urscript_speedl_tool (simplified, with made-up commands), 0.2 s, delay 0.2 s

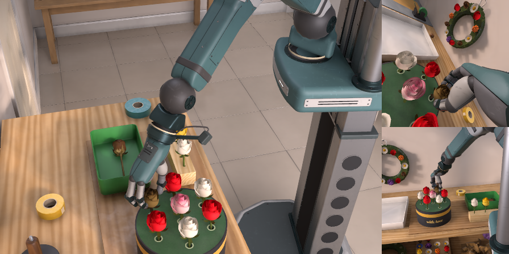R -81 773 735, 2 100 3, -67 4 -74, 36, tips 15 18 124, 21 70 125, 4 69 125. Camera 947, 1 62 79, 100 -1 0

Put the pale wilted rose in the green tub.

speedl(in_tool([-0.018, -0.015, -0.194, 0.00, 0.00, 0.00]), a=5)
rq_move(199)
set_thumb([0.000, 0.000, 0.000])
set_index([0.000, 0.000, 0.000])
set_middle([0.000, 0.000, 0.000])
